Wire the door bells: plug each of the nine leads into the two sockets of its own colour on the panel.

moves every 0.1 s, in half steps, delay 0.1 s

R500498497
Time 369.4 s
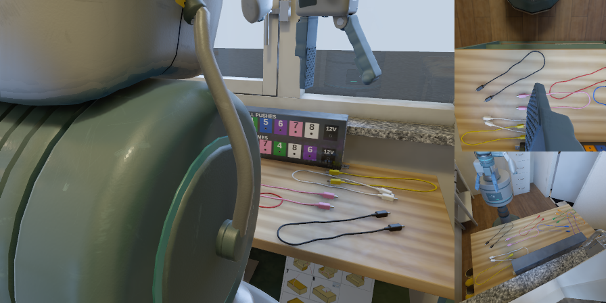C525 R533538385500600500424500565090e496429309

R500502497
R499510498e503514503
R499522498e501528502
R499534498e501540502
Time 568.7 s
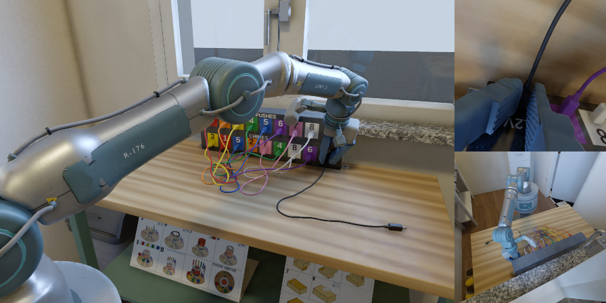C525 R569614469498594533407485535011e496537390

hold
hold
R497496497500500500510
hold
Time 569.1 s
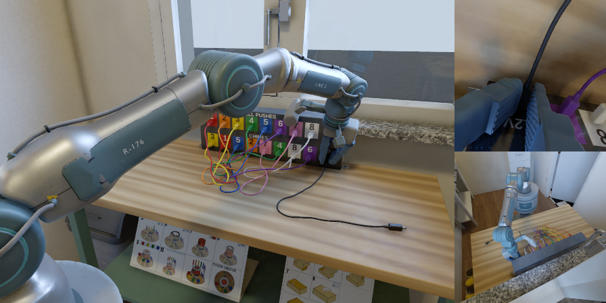C525 R569614469498594534407486535011e496534389

hold
hold
R496494495
R493480485
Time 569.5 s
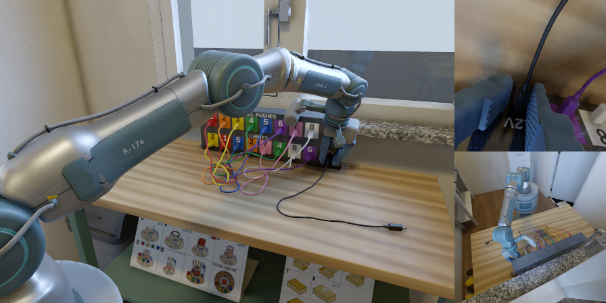C525 R569614468498594534407486535021e496534389

R488460473500504500513
R490430475498514501500
R493408479497524503500
R496400470495536504500
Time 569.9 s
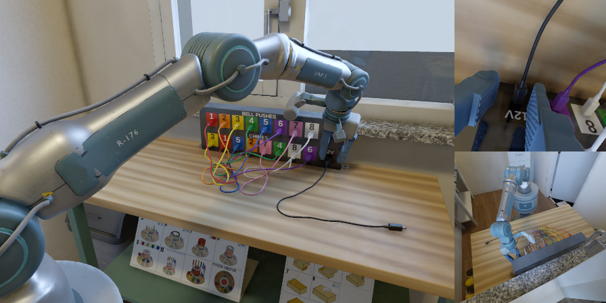C525 R568609465499594534408486537034e493525386

R498406447497546505500
R501440413498556507500
R502482387496560508500
R503514378498562510500
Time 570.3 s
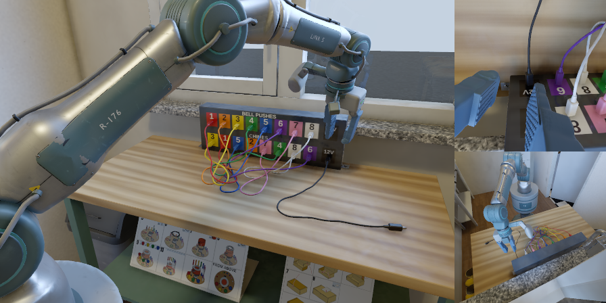C525 R568589457506595532423484562034e487508379

R503524381498562510500
R502528379498562510500
R502528379499562508500
R502530379501558507500
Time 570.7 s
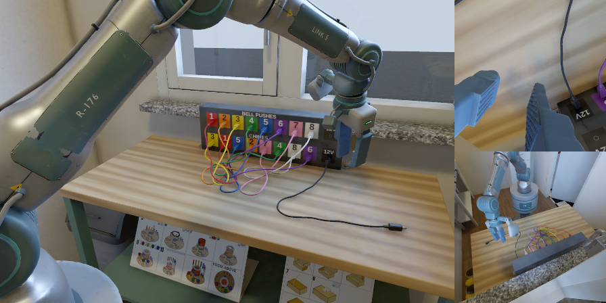C525 R569593428513596525466480592034e483496367

R502530379501554507500
R500528383501546507500
R501524391501538504500
R501522406501526502500
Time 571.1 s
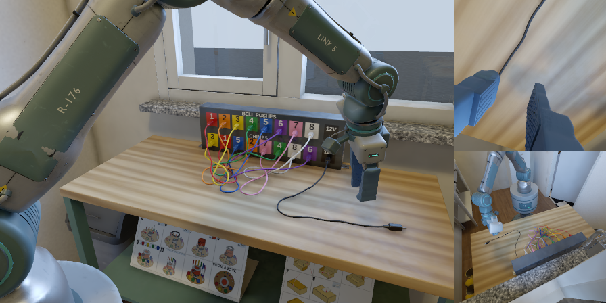C525 R570599405517596522502478598034e482490356

R499518426500514503500
R497510458498506501500
R499500486
hold
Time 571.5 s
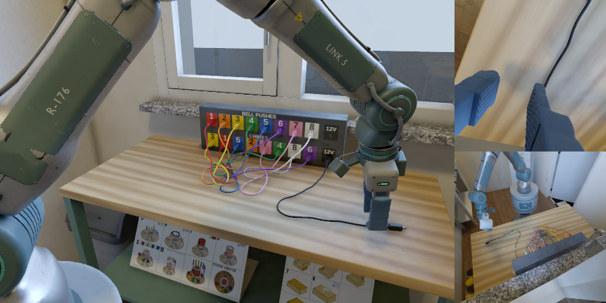C525 R570604387518596520519477595034e482489350

hold
B501500500
B510498500
B524494500
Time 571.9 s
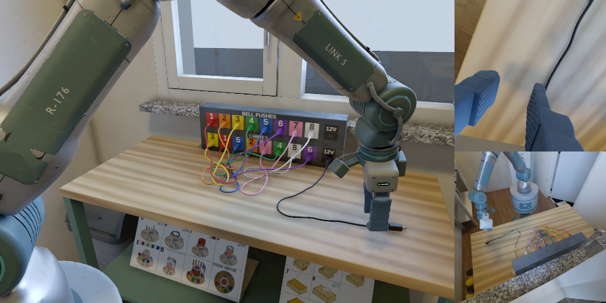C525 R570604386518596519519477596034e482489350

B538490499
B543489499
B540490500
B527494500
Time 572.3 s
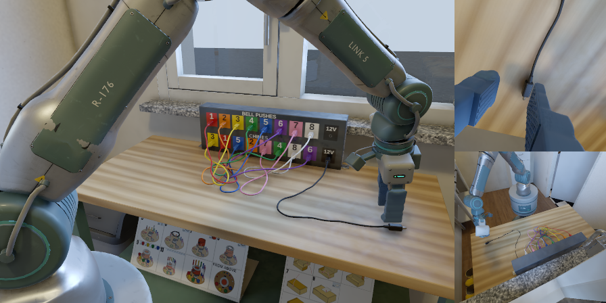C525 R580604393518596519519477596034e494489358

hold
hold
hold
hold
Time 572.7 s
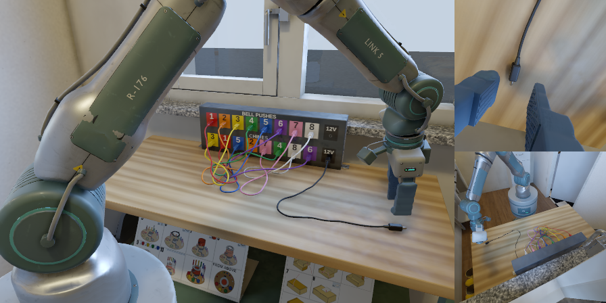C525 R587604398518596519519478596034e499488362

hold
hold
hold
R496518501
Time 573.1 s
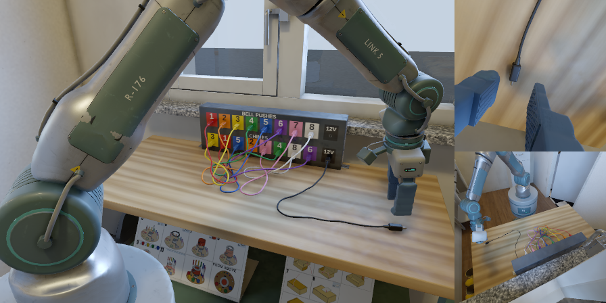C525 R587604398518596519519478596034e499489362

R494538502
R494546502
R497536500
R497520500
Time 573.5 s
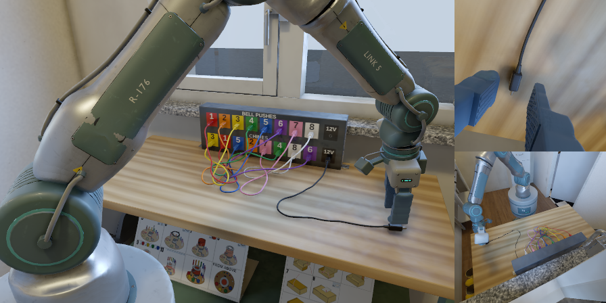C525 R587611399518597519519478596034e501491363

R497506500
hold
hold
R499514498500500500483
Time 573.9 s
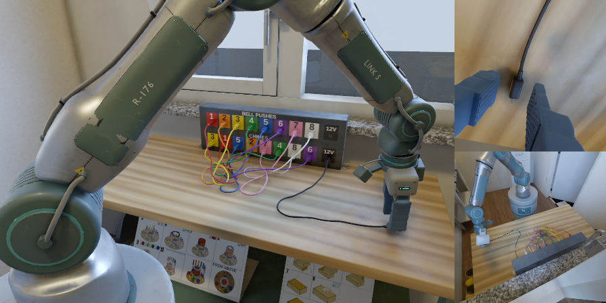C525 R587614399518596519519477596034e503492363

R500530497
R500532497
R499522498
R497514500500500500500
